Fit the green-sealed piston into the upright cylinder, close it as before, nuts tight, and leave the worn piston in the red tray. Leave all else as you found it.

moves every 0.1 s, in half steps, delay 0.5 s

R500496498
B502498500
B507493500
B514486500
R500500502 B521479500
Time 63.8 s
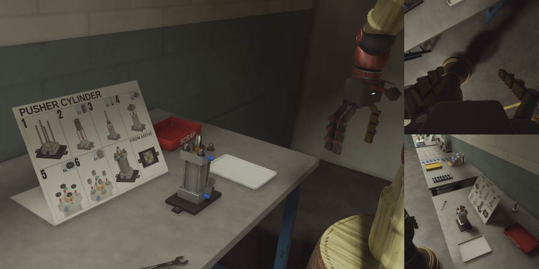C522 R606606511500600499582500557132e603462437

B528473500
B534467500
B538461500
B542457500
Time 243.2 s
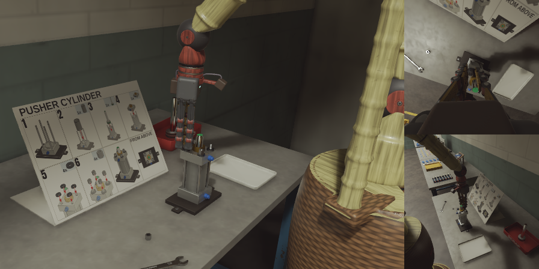C522 R498616525501600499515501599019e565471501

R521496516
hold
hold
hold
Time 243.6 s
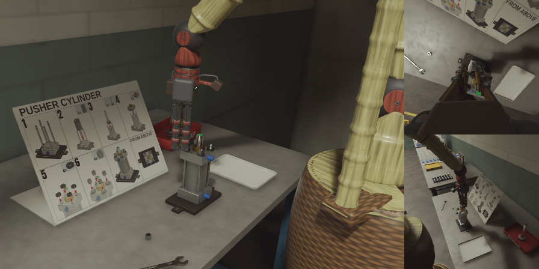C522 R500616524498600501515500599019e570469499

R473498511
R451498513
R453498501
R461494493
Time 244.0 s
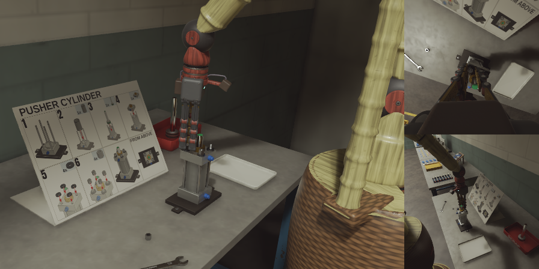C522 R504616525500600499515501599019e570469500

R509498483
R550496481
R551492499
R532494516
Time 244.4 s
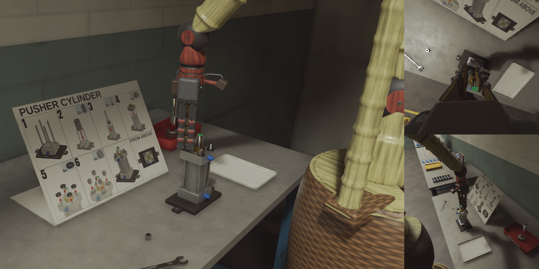C522 R500616525501600499515501599020e565471501

R496500520
R465498514500496500500
R471498503500474500500
R483496495502448502500
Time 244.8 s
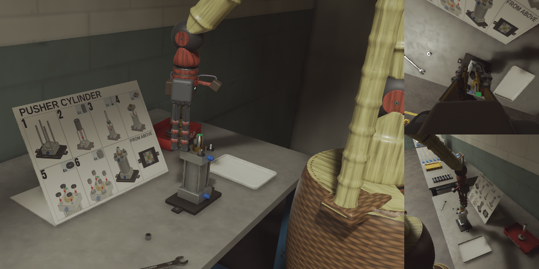C522 R500616524499600500515500599020e570469499

R506498491502430502500
R514496492502428502500
R515496497502452500500
R507496497502480500500
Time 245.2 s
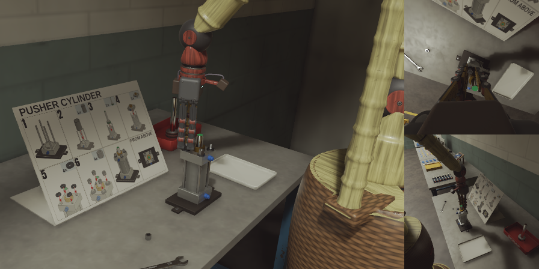C522 R501616525501600499512501599019e567471500

hold
hold
R502496500
hold
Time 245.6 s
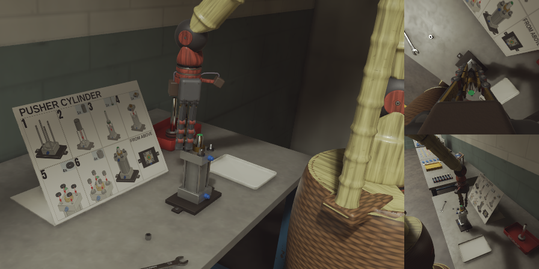C522 R501616524500600499468501595018e569470499

hold
hold
hold
R502496500500502500482
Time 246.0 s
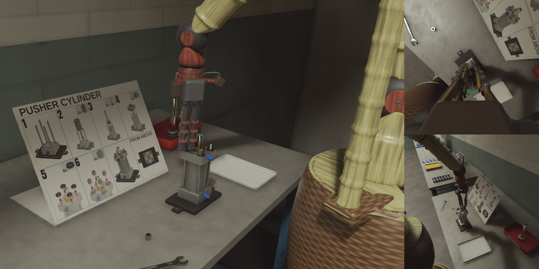C522 R501616524500600500464500593018e568470499

R504496501
hold
hold
hold
hold
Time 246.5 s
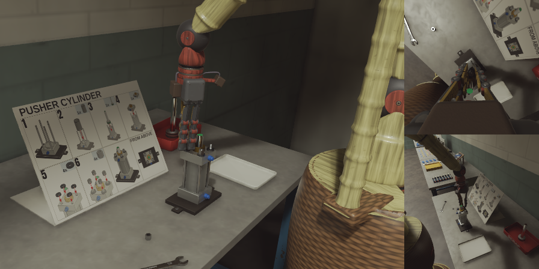C522 R501616524500600500465500593018e569470499

hold
R502496500500504502500
R502496500500518502500
R502496502500534500500
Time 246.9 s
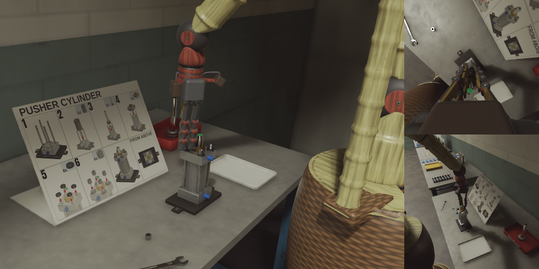C522 R501616524501600500465500594014e569470499

R502496502500542500500
R502496502500542500500
R502496498500486500500
hold
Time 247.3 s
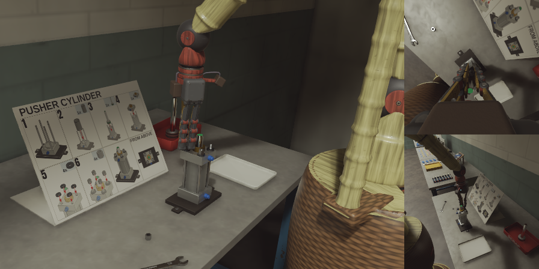C522 R501616524500600500467500594012e569470499

hold
hold
hold
R500496500502516502500
